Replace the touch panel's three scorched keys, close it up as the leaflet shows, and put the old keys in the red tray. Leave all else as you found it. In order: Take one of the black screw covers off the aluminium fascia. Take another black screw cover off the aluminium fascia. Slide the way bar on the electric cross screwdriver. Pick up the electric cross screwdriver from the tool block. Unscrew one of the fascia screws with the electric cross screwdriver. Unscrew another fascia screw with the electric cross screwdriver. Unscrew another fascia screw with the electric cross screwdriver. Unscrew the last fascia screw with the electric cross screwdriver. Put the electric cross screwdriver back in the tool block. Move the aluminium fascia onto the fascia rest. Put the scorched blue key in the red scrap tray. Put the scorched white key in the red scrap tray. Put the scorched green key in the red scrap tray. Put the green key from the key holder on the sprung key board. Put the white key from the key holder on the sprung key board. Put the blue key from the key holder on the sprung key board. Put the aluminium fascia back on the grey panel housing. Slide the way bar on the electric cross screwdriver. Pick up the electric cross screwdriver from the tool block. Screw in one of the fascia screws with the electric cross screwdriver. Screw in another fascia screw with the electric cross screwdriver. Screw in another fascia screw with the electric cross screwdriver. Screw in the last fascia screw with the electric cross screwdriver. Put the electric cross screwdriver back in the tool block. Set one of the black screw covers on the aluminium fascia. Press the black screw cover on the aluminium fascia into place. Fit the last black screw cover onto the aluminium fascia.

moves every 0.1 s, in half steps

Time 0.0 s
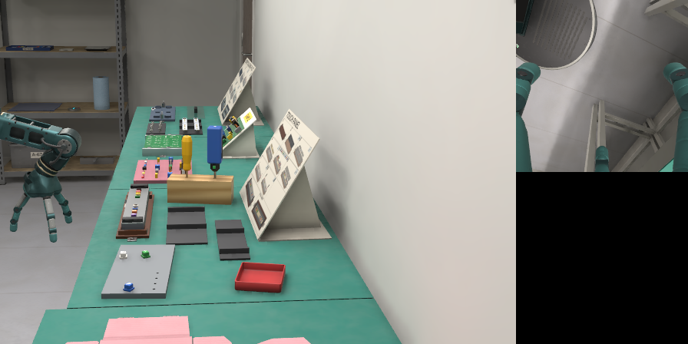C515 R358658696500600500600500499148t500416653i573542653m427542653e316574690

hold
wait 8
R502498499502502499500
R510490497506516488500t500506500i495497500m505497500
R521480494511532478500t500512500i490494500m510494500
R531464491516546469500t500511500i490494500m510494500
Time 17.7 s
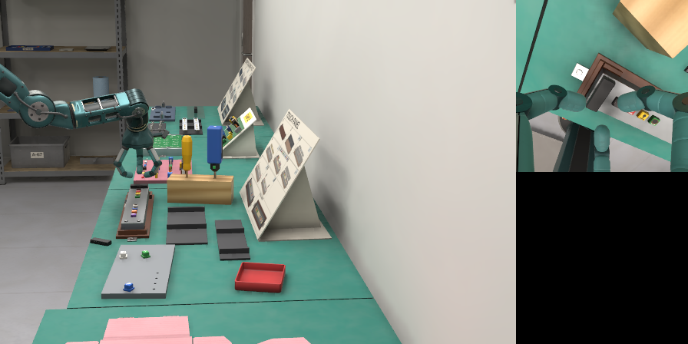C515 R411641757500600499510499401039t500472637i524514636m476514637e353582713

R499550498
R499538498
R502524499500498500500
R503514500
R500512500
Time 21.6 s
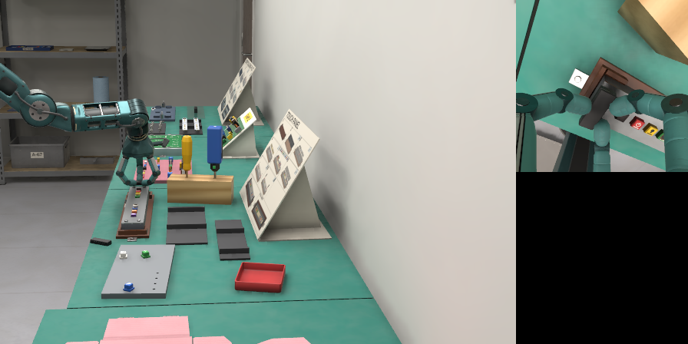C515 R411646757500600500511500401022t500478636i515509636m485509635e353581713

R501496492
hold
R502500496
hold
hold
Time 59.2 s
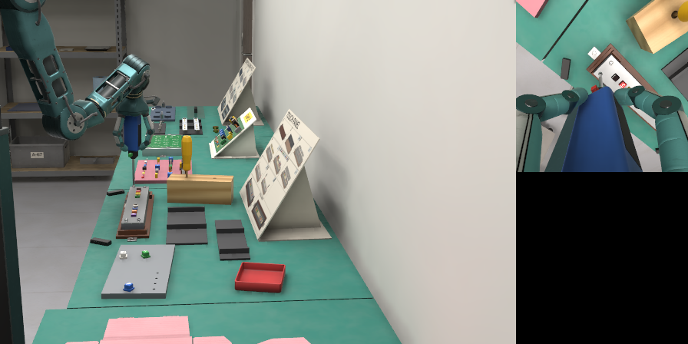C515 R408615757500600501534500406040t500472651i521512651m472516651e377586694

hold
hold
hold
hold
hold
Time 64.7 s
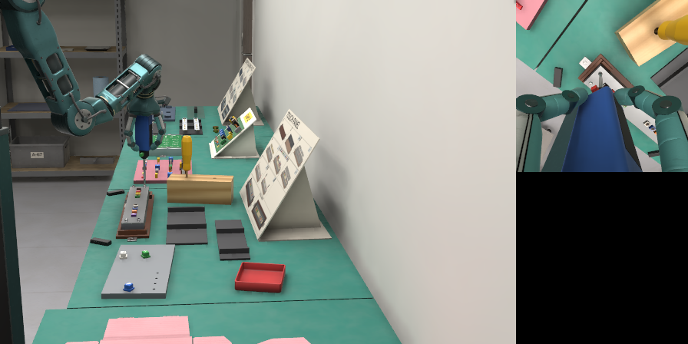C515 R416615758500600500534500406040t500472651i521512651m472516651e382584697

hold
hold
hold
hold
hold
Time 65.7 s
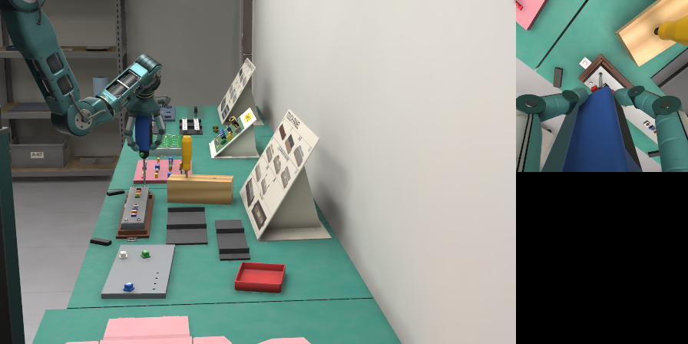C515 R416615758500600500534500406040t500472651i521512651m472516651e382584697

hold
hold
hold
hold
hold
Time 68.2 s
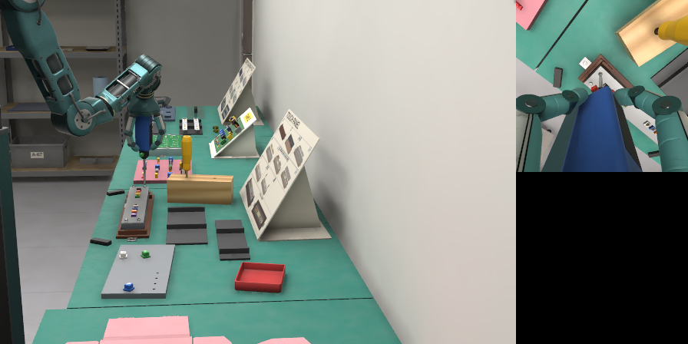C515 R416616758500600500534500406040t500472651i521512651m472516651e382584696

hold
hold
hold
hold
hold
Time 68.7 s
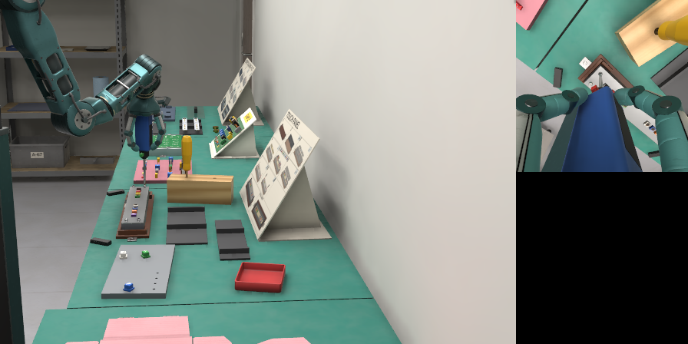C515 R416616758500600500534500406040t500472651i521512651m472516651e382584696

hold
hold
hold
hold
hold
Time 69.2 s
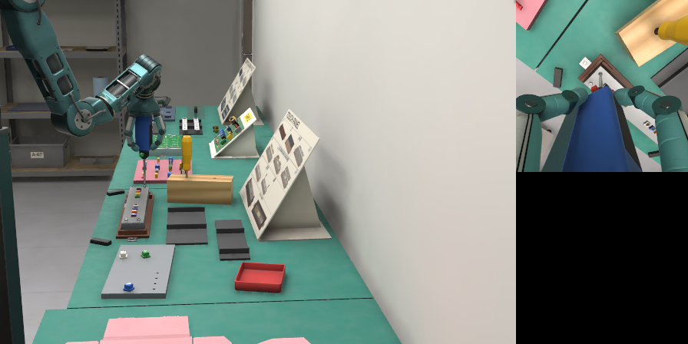C515 R416616758500600500534500406040t500472651i521512651m472516651e382584696

hold
hold
hold
hold
hold
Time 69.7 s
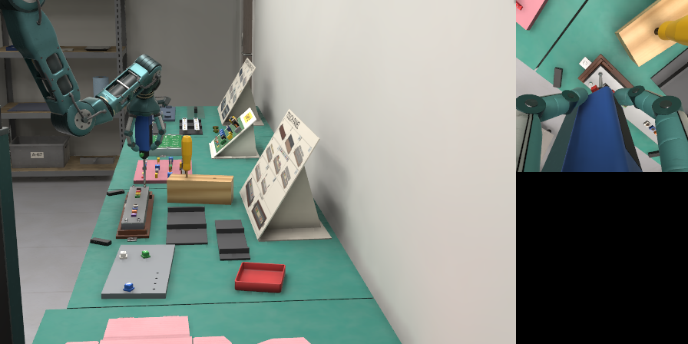C515 R416616758500600500534500406040t500472651i521512651m472516651e382584696

hold
hold
hold
hold
hold
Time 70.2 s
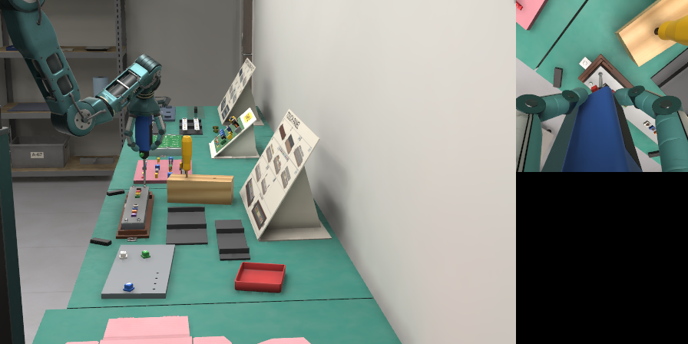C515 R416616758500600500534500406040t500472651i521512651m472516651e382584696

hold
hold
hold
hold
hold
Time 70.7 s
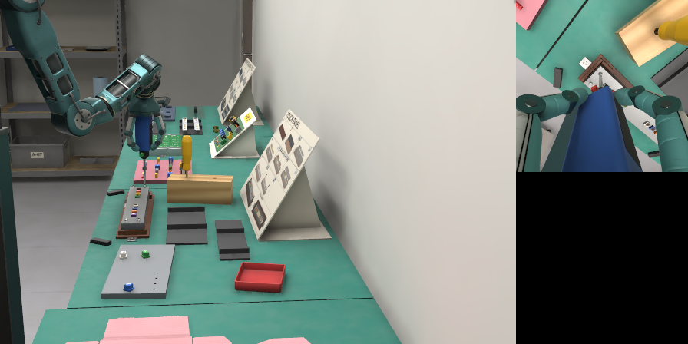C515 R416616758500600500534500406040t500472651i521512651m472516651e382584696

hold
hold
hold
hold
hold
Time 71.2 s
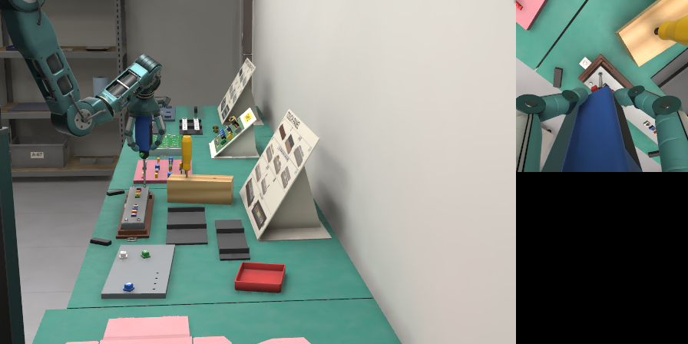C515 R416616758500600500534500406040t500472651i521512651m472516651e382584696

hold
hold
hold
hold
hold
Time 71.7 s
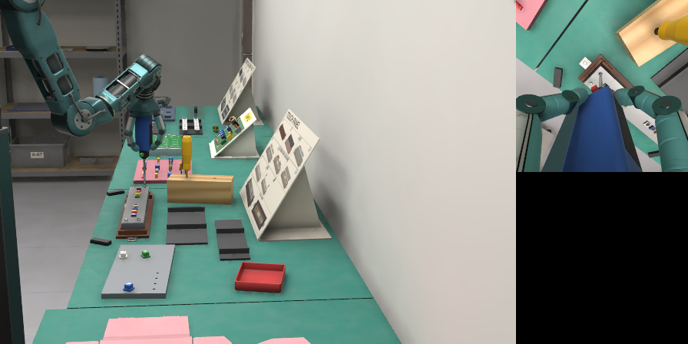C515 R416616758500600500534500406040t500472651i521512651m472516651e382584696

hold
hold
hold
hold
hold
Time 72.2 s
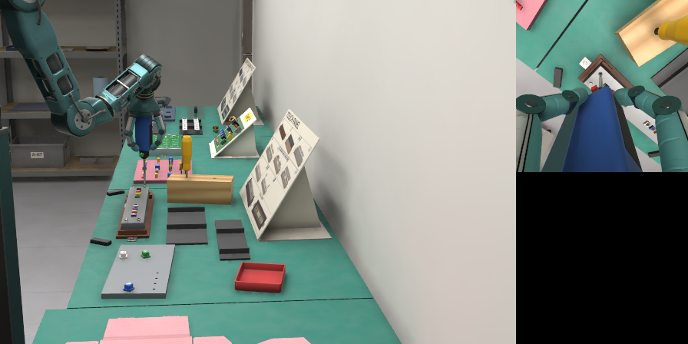C515 R416616758500600500534500406040t500472651i521512651m472516651e382584696

hold
hold
hold
hold
hold
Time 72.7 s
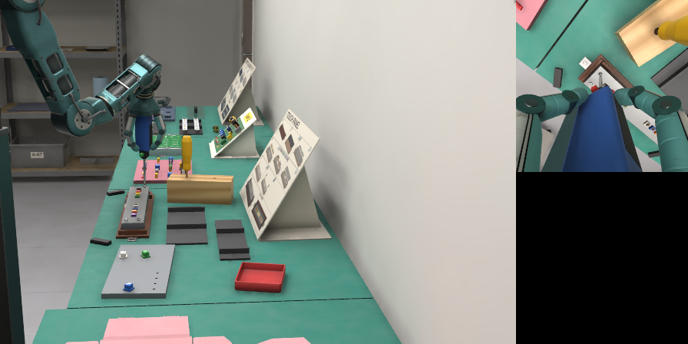C515 R416616758500600500534500406040t500472651i521512651m472516651e381584696

hold
hold
hold
hold
hold
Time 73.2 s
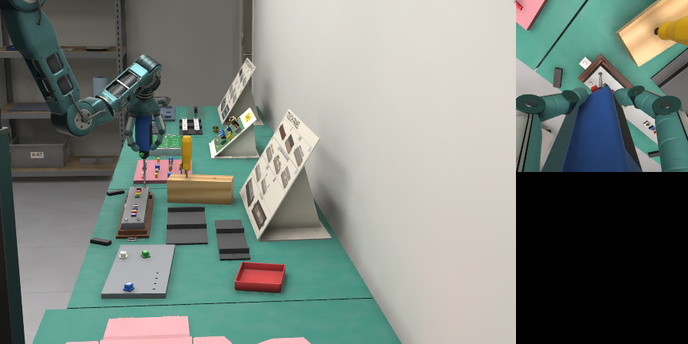C515 R416616758500600500534500406040t500472651i521512651m472516651e381584696

hold
hold
hold
hold
hold
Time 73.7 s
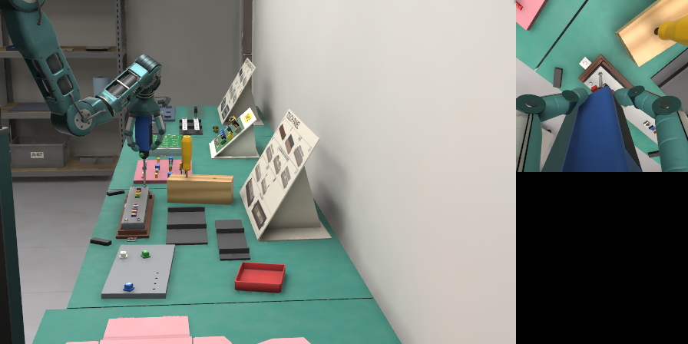C515 R416616758500600500534500406040t500472651i521512651m472516651e382584696

R500504500
R500488497
R508472488500502500500
R519456472500504500500
R539452443500512500500
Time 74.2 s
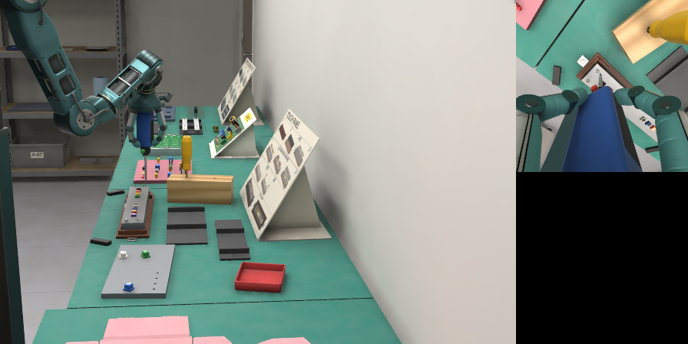C515 R418611755500600500533500406040t500472651i521512651m472516651e383583696

R561454419500516500500
R584460410500518500500
R599466419500518500500
R610472449
R614478486
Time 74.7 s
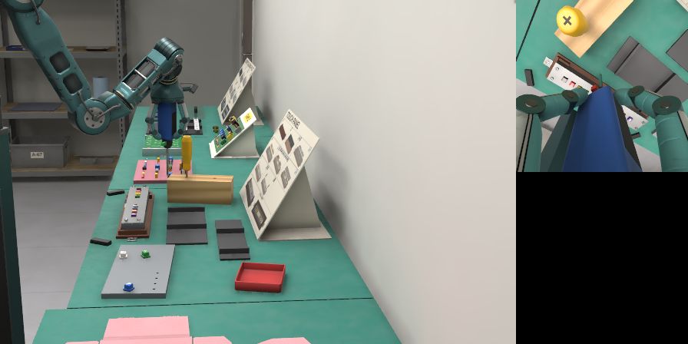C515 R439602736500600501520501402040t500472651i521512651m472516651e394580692

R615484532499492498500
R608492565499482498500
R594502586499478498500
R577510590500480497500
R550518570500486497500
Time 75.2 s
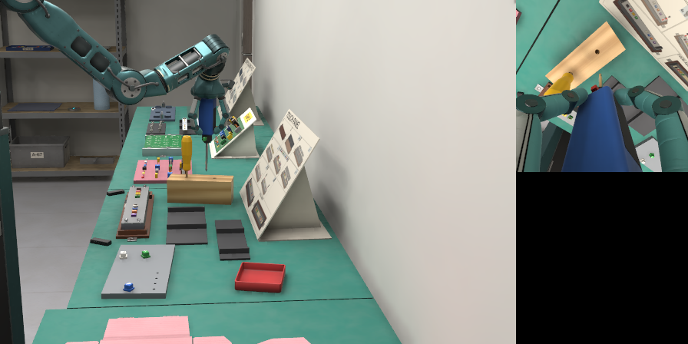C515 R465601751499600499532500405040t500472651i521512651m472516651e415562703

R529522546502490499500
R512518521
hold
hold
hold
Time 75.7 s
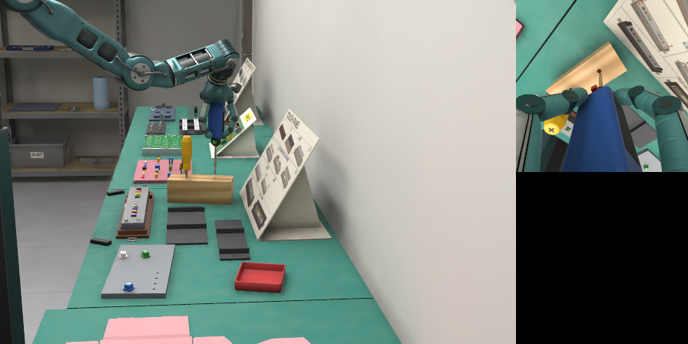C515 R469605757500600500536500407040t500472651i521512651m472516651e419556707

hold
hold
R498508504
R497520505500500497500
R495534504
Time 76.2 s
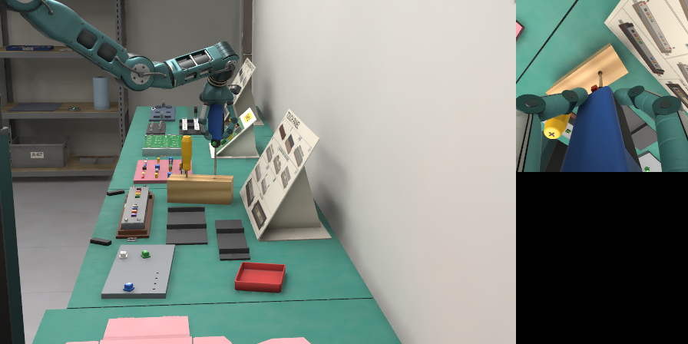C515 R469607757500600500536500407040t500472651i521512651m472516651e418556707

R496544501
R499550498
R500550500
R501544502
R500536500
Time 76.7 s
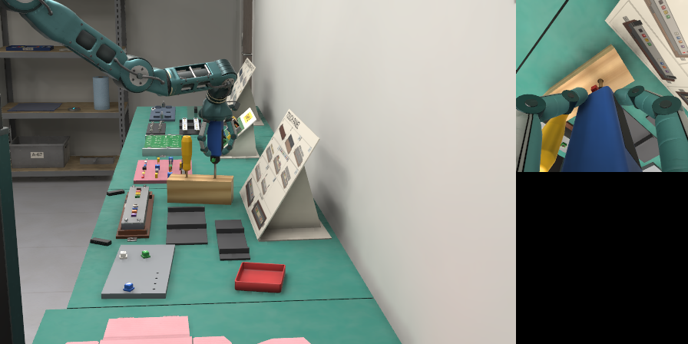C515 R468620758501600499536499407040t500472651i521512651m472516651e418557707

R500526500
R500518500
hold
hold
hold
R500500500t500516494i481489490m520488492
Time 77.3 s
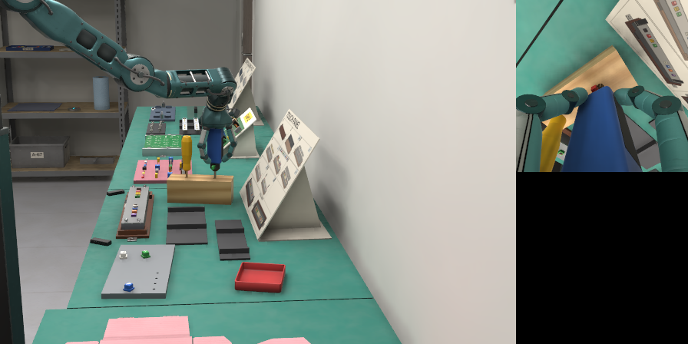C515 R468624757501600500536499407040t500472651i521512651m472516651e418556708

Rt500501500i499500500m501500500
Rt500499500i501500500m499500500
Rt500499500i501501500m499500500
Rt500499499i501501499m499500499
R500500500t500498499i502501499m499501499
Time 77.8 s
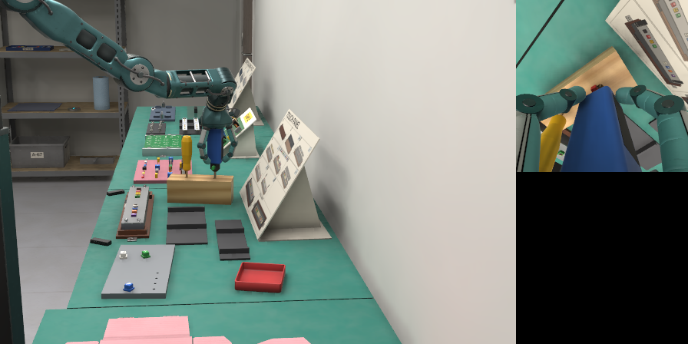C515 R469624758501600500536500407046t500469652i524514652m469518652e418556708

Rt500491500i510506500m493504500
Rt500486501i515509501m487507501
Rt500487501i514508501
Rm494503500
Rm499500500
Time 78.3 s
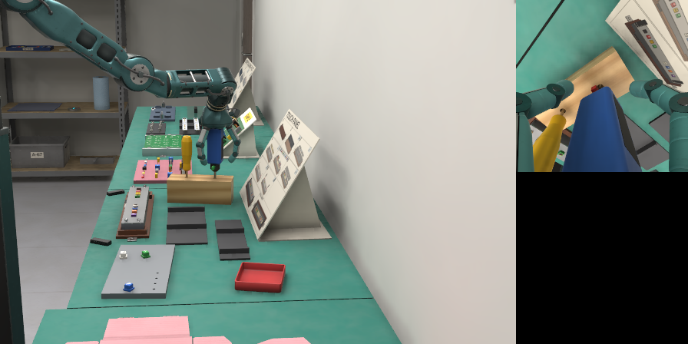C515 R469624758501600500536500407077t500454653i539523652m458524652e418556708

Ri502501500m501499500
Rt500499500
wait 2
R500476500t500494500i505503500m496502500
R500448500t500492500i507504500m494503500
R500420500
R499406498t500497500
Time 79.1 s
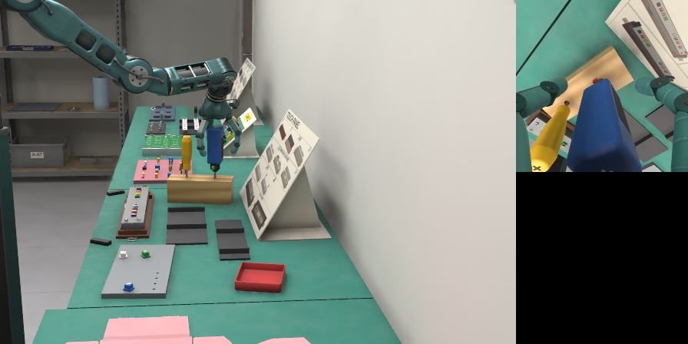C515 R468615758501600500536500407090t500446653i546526652m454527652e417557707

R500396500
R500398500
R495418497500504503500
R486440488500508503500
R461468470498520501500
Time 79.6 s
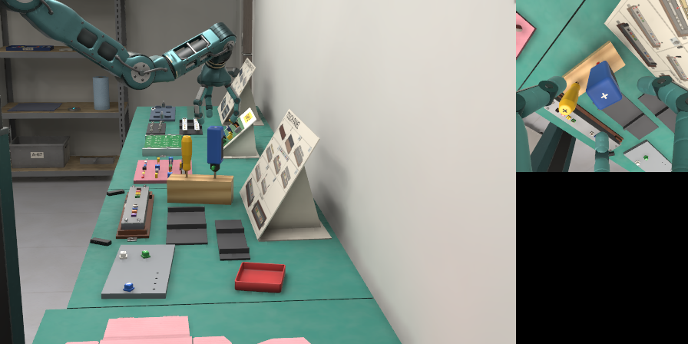C515 R467592757501600500533500406092t500446653i547527652m453527652e419555708

R435490450498532501500
R411514433498542501500
R401528423500548500500
R397544421498550501500
R398552423500550503500
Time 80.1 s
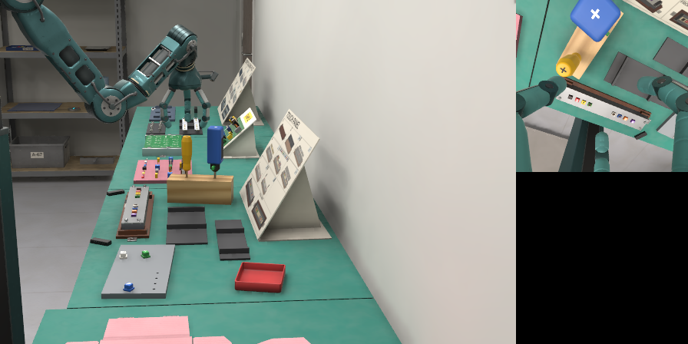C515 R446595740501600500498500400092t500446653i547527652m453527652e399577696

R402560425500546503500
R405566425498542501500
R414570433498536501500
R424570443498528501500
R445560460498518501500
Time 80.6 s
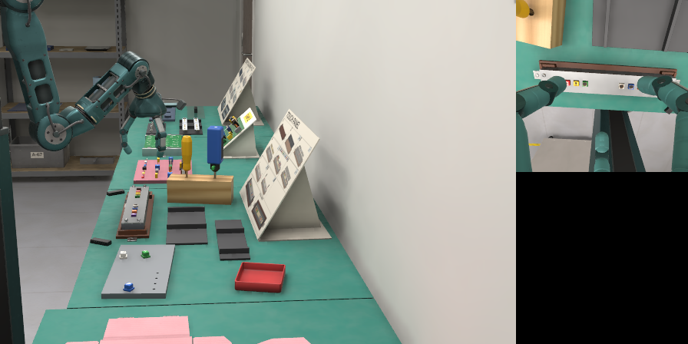C515 R423612723500600500464500407092t500446653i547527652m453527652e368589678

R466546473
R486528488500504500500
hold
hold
hold
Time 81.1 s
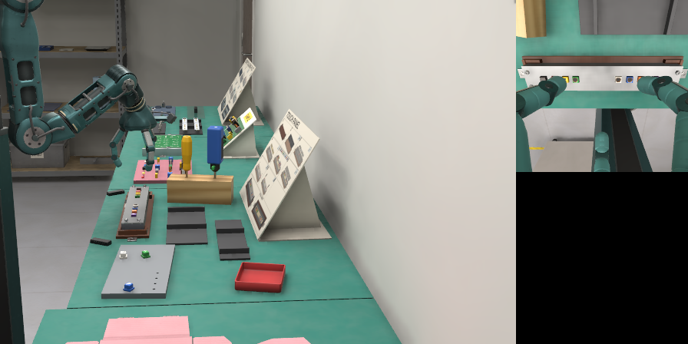C515 R418618720500600500459500409092t500446653i547527652m453527652e360590673

R499500498
R499510498e500510500
R500526500e500526500
R500542500e500540500
R500552500e499544498
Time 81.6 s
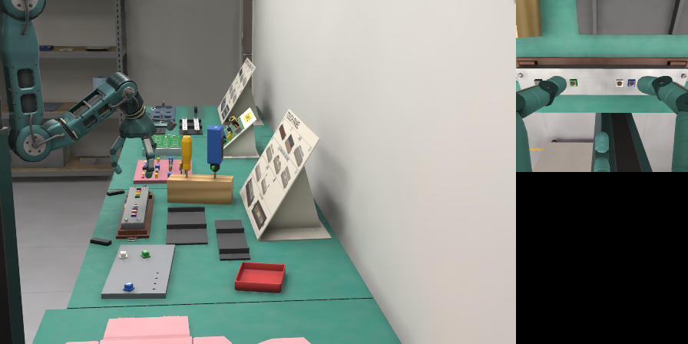C515 R418625720500600500460500409092t500446653i547527652m453527652e360595673

R500554500e496544498
R500550500e499544498
R500542500e501544502
R500532500e505544503
R500516500e507530505
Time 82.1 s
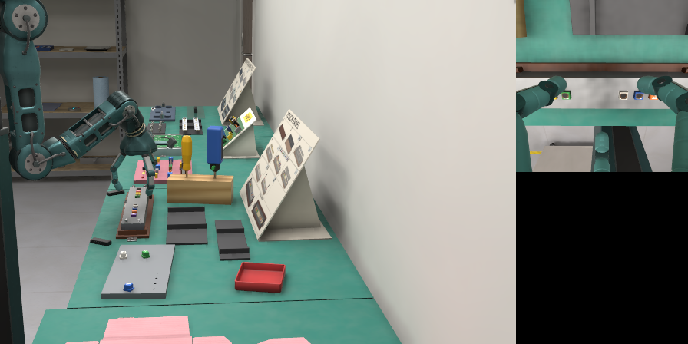C515 R418636720500600500460500409092t500446653i547527652m453527652e360606673

hold
hold
hold
hold
R500524500
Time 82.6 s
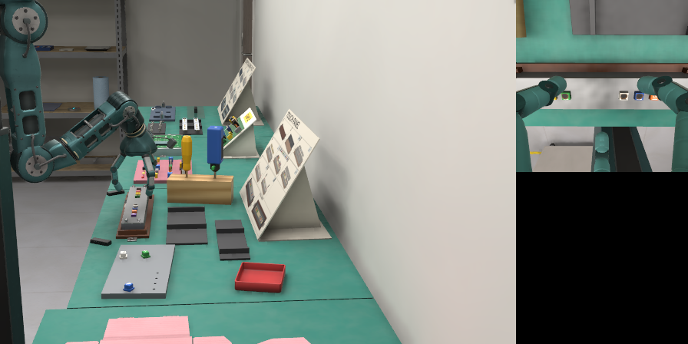C515 R418636720500600500460500409092t500446653i547527652m453527652e360608673

R500546500
R500552500
R500540500499500498500
R500528500
R500520500
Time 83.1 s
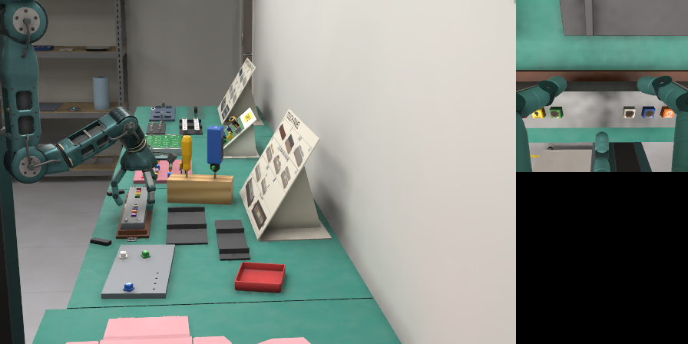C515 R418646720500600499460499409092t500446653i547527652m453527652e357607671

hold
R500504500
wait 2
Rt500508500i493496500m509495500
hold
Rm507496500
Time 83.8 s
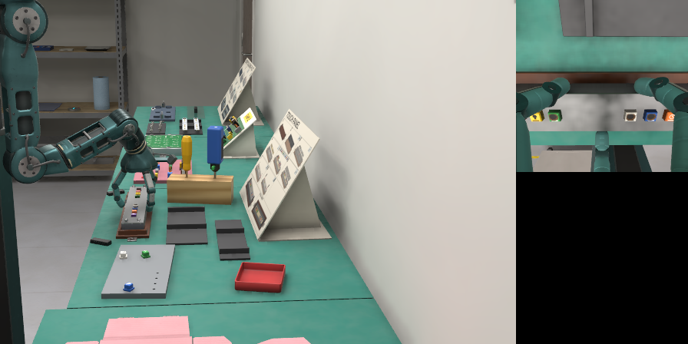C515 R418647720500600499460500409081t500451653i542525652m459524653e357607671

Rt500504500
Rt500505499i496498500m503498500
Rt500506499i495497500m505497500
Rt500506499i495497500m507496500
Ri495497500m508495499
Rm510494498
Rt500503500i496498499
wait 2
R500496500
R500494500
R500490500
